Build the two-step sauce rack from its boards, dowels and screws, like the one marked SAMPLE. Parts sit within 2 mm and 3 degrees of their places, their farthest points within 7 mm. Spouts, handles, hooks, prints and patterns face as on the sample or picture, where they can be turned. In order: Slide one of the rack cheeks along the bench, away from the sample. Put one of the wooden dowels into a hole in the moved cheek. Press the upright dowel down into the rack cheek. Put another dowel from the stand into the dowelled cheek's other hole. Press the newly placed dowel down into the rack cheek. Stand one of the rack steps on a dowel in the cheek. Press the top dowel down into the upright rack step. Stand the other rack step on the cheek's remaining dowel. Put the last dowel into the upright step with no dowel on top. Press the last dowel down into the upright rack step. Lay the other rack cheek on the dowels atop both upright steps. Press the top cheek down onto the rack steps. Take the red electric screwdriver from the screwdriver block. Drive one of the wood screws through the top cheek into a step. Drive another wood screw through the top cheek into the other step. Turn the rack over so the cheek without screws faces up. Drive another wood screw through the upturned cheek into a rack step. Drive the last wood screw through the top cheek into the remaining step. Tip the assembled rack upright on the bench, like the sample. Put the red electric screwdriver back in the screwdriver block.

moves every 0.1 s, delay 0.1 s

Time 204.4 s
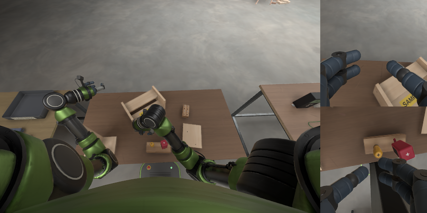C560 R483661301506600503600494497013t500484645i512515646m488514646e546655253 L410632362500551586600500500036t500527645i512474647m488474647e432654258 E500560

B497464474
B498474482
B499486491
hold
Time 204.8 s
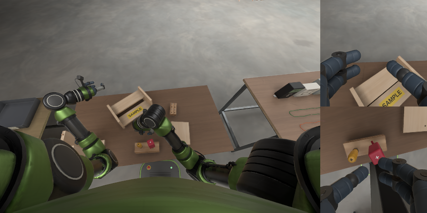C560 R483661301506600503600494497013t500484645i512515646m488514646e548655253 L410632362500551586600500500036t500527645i512474647m488474647e434654260 E500560

hold
hold
hold
hold
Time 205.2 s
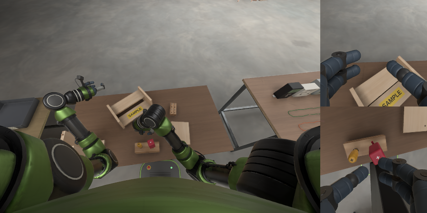C560 R484661301507600503600493497013t500484645i512515646m488514646e552655252 L411633362501551586600499500036t500527645i512474647m488474647e438654259 E500560

hold
hold
hold
hold
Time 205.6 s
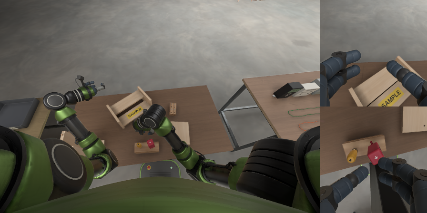C560 R483661301506600503600494497013t500484645i512515646m488514646e550655252 L411632362500551586600500500036t500527645i512474647m488474647e436654259 E500560

R504503500500500501500t500496500i500504500m500505500 L503503498499500500500
R510508501500500502500t500489500i500511500m500512500 L510507496498501499500
R522517504500500504500 L522516493495502498500
R532526507500500506500 L532524490493502497500
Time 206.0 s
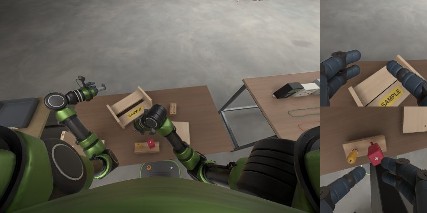C560 R488664302504600503600496497032t500475645i512524646m488524647e554655250 L415635361502554584600498499036t500527645i512474647m488474647e439654258 E500560

R542535511500500508500t500497500 L542533487490503496500
R548542513500500510500 L548540485488504495500
R552546514500500510500 L551544484487504494500
R553547514500501511500 L552546483487504494500
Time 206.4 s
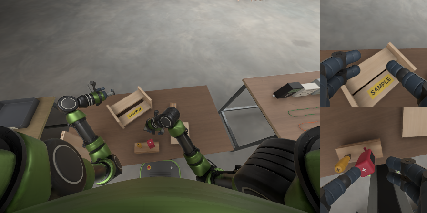C560 R499675306495600502600505497035t500473645i512526646m488526647e563655238 L426646358507562578600494496036t500527645i512474647m488474647e444655251 E500560

R554547514501501511500 L553546483487504494500
R553548514501501511500 L553546483487504494500
R553548514501501510500 L553546484487504494500
R553548515500500510500 L553546484486505494500
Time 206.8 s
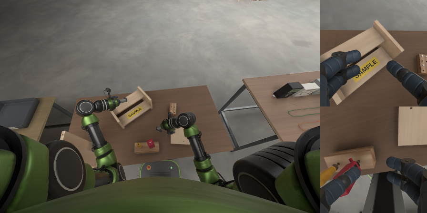C560 R517692312482598502598518496036t500473645i512526646m488526647e563654227 L445663353515573567599486493036t500527645i512474647m488474647e449655243 E500560

R554548515500500510500 L553546484486505494500
R554548515500500511500 L553547483486505494500
R554548515501500511500 L553547483487504494500
R553547515501500510500 L553546483487504494500
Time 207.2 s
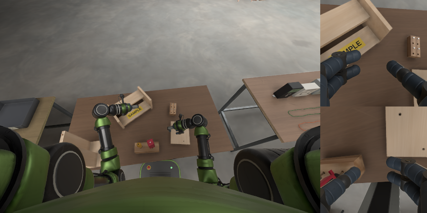C560 R534707316470595502595530496036t500473645i512526646m488526647e557654228 L462678347523581554597478491036t500527645i512474647m488474647e450655237 E500560

R553547515501500510500 L553546483487504494500
R553547515500501510500 L552546484487504494500
R554548515500501510500 L552547484487504494500
R553547515500500510500 L552547484487504494500
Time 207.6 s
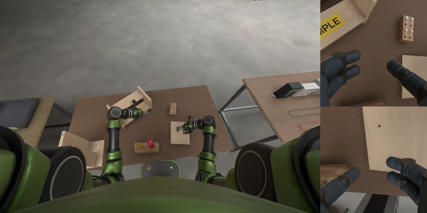C560 R548721321460592502592540496036t500473645i512526646m488526647e557655241 L477691343529586543596472491036t500527645i512474647m488474647e449655235 E500560

R550544514500500509500 L553547483487505493500
R544539512500500508500 L553547483487505493500
R534530508500500506500 L553546483487504494500
R524521505500500504500 L552546483486504494500
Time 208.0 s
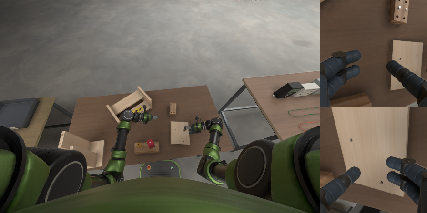C560 R563735325451587502587549496036t500473645i512526646m488526647e565654256 L495708337538589527593463491036t500527645i512474647m488474647e447655238 E500560

R513511502 L552547483486504494500
R506505500 L552547484487504494500
L552547484487504494500
L551546484487504494500
